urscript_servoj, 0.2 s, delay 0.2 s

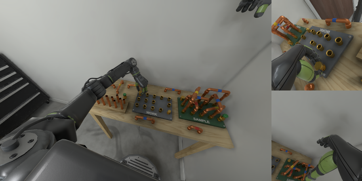R joints 129 26 -82 60 -94 99 -144, 552 -181 522, -1 0 -100, 100 -4 0, 96, tips 15 -12 123, 21 106 124, 4 106 125, -13 107 122, -28 104 102. L joints 65 21 -53 50 91 -93 -88, 552 140 37, 0 1 -100, 35 94 1, 19, tips 13 -29 124, 25 -63 125, 6 -63 125, -10 -43 56, -22 -42 51. Torso joints 456. Base. Camera 100 26 558, 64 22 -74, 32 -95 0
servoj([2.2493, 0.4495, -1.4305, 1.0507, -1.6416, 1.7344, -2.5168]) # right
rq_move(0) # right
set_thumb([0.015, -0.012, 0.123]) # right
set_index([0.021, 0.106, 0.124]) # right
set_middle([0.004, 0.106, 0.125]) # right
set_ring([-0.013, 0.107, 0.122]) # right
set_little([-0.028, 0.104, 0.102]) # right
servoj([1.1258, 0.3639, -0.9304, 0.8732, 1.5956, -1.6214, -1.5428]) # left
rq_move(205) # left
set_thumb([0.013, -0.029, 0.124]) # left
set_index([0.025, -0.063, 0.125]) # left
set_middle([0.006, -0.063, 0.125]) # left
set_ring([-0.010, -0.043, 0.056]) # left
set_little([-0.022, -0.042, 0.051]) # left
set_torso([0.456])
set_base([0.000, 0.000, 0.0000])

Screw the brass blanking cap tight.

servoj([1.1164, 0.3729, -0.9247, 0.8962, 1.5937, -1.6083, -1.5103]) # left
rq_move(178) # left
set_thumb([0.013, -0.023, 0.124]) # left
set_index([0.025, -0.069, 0.125]) # left
set_middle([0.006, -0.068, 0.125]) # left
set_ring([-0.010, -0.043, 0.055]) # left
set_little([-0.021, -0.042, 0.051]) # left
